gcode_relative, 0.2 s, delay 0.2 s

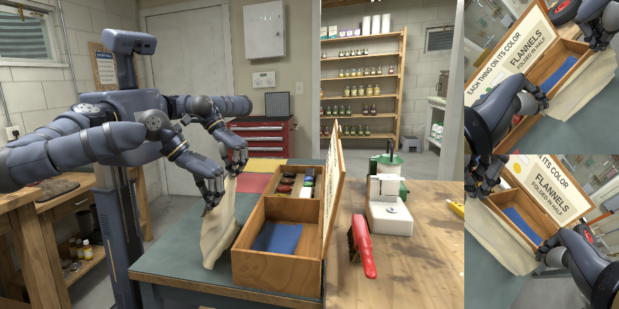R 526 -293 154, 2 0 -100, 95 32 2, 0, tips 15 44 125, 21 54 127, 2 49 126, -13 47 121, -27 49 109. L 506 -107 168, 2 0 -100, -99 16 -2, 0, tips 16 -40 126, 22 -51 126, 8 -50 127, -13 -47 122, -28 -49 109. Base. Camera 854 -855 432, -41 88 -25, 91 41 -7

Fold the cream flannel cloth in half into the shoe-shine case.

T1 G91 G1 X-12.6 Y-1.4 Z-11.3 A-0.3 B2.4 C-0.1 S0.0
T2 G91 G1 X-14.1 Y-1.6 Z-12.2 A-0.4 B2.4 C0.5 S0.0
